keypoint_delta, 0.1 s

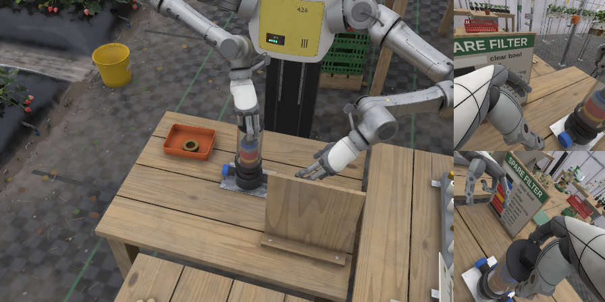R 46 925 964, 1 100 0, 13 0 -99, 73, tips 11 5 134, 26 95 136, 7 94 135, -11 47 60. L 217 984 854, -55 77 34, 53 0 85, 85, tips 10 0 134, 25 -101 136, 7 -101 135, -11 -44 71. Base. Camera 1186, -2 73 68, 100 2 0

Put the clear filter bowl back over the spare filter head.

R500519501502500484498500514t501530497i498485499m500487498r500500500 L500499500502501504498501497t500500500i500500500m500500500r500500500 B500500500
